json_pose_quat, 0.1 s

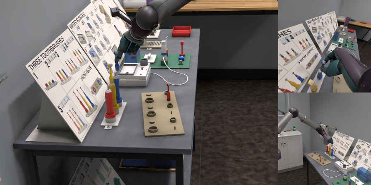R 705 -216 194, 49 -9 -87, -17 -99 1, 0, tips 15 38 124, 16 57 125, 7 45 63, -10 42 56, -22 42 51. Base. Camera 817 1308 718, -11 -91 -40, -99 14 -5
{"arm": {"position": [0.705, -0.216, 0.194], "rotation": [0.027, 0.963, -0.079, 0.258], "gripper": 0.000, "thumb": [0.015, 0.038, 0.124], "index": [0.016, 0.057, 0.125], "middle": [0.007, 0.045, 0.063], "ring": [-0.010, 0.042, 0.056], "little": [-0.022, 0.042, 0.051]}, "base": [0.000, 0.000, 0.000]}

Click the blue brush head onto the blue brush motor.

{"arm": {"position": [0.712, -0.216, 0.191], "rotation": [0.032, 0.962, -0.074, 0.262], "thumb": [0.016, 0.051, 0.120], "index": [0.018, 0.044, 0.121], "middle": [0.007, 0.044, 0.064], "ring": [-0.010, 0.042, 0.057], "little": [-0.021, 0.042, 0.051]}}
